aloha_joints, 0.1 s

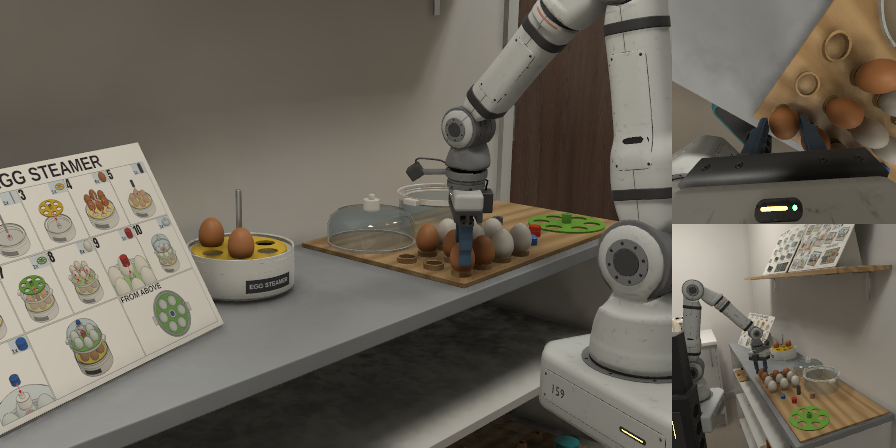R joints 73 4 134 -5 39 -43, 150 -344 49, -4 -7 -100, -44 -89 8, 43. Torso joints 433. Base. Camera 998 974 477, -41 -88 -24, -91 42 0
[1.278, 0.066, 2.336, -0.094, 0.681, -0.749, 0.39, 0.433, 0.000, 0.000, 0.000]

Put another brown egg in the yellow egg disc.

[1.277, 0.053, 2.327, -0.092, 0.703, -0.751, 0.35, 0.433, 0.000, 0.000, 0.000]
